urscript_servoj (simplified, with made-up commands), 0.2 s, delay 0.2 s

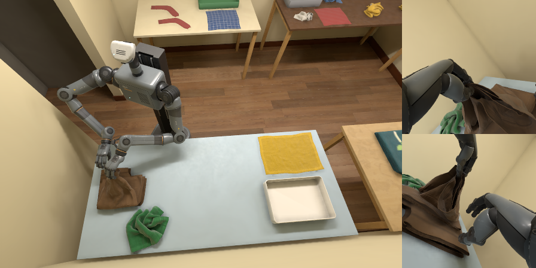R joints 65 61 -109 110 -47 -58 135, 565 -62 95, 66 25 -70, 66 25 71, 57, tips 17 10 124, 27 83 125, 6 84 125, -16 84 121. L joints 23 24 -39 113 -21 -68 54, 624 70 202, 56 0 -83, -83 2 -56, 0, tips 17 -42 121, 25 -58 125, 6 -58 125, -13 -52 121. Torso joints 648. Base. Camera 720 690 1329, -43 -18 -88, -37 93 0
right: servoj([1.1312, 1.0585, -1.9001, 1.9195, -0.8275, -1.0189, 2.3602])
right: rq_move(105)
right: set_thumb([0.017, 0.010, 0.124])
right: set_index([0.027, 0.083, 0.125])
right: set_middle([0.006, 0.084, 0.125])
right: set_ring([-0.016, 0.084, 0.121])
left: servoj([0.4085, 0.4134, -0.6799, 1.9796, -0.3598, -1.1830, 0.9486])
left: rq_move(255)
left: set_thumb([0.017, -0.042, 0.121])
left: set_index([0.025, -0.058, 0.125])
left: set_middle([0.006, -0.058, 0.125])
left: set_ring([-0.013, -0.052, 0.121])
set_torso([0.648])
set_base([0.000, 0.000, 0.0000])

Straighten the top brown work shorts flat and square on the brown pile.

right: servoj([1.1310, 1.0593, -1.9003, 1.9205, -0.8283, -1.0194, 2.3603])
right: rq_move(104)
right: set_index([0.027, 0.084, 0.124])
left: servoj([0.4023, 0.4125, -0.6783, 1.9772, -0.3647, -1.1764, 0.9485])
left: set_thumb([0.021, -0.068, 0.108])
left: set_index([0.023, -0.039, 0.117])
left: set_middle([0.006, -0.047, 0.120])
left: set_ring([-0.013, -0.052, 0.120])
set_base([0.000, 0.000, 0.0001])
